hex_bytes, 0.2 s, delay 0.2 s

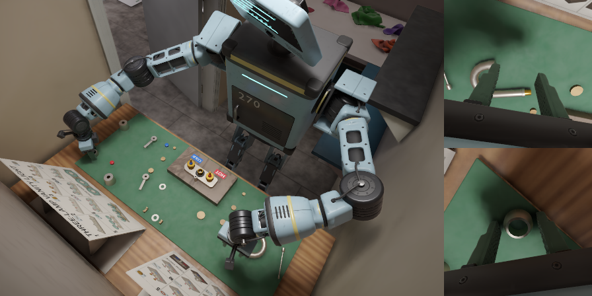R -499 1033 683, 0 100 0, -32 0 95, 51. L 103 915 249, -1 100 0, -84 0 54, 50. Base. Camera 1058, 6 81 58, 100 -7 0

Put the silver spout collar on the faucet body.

800800800800800800B678008008008008008008C7800800800
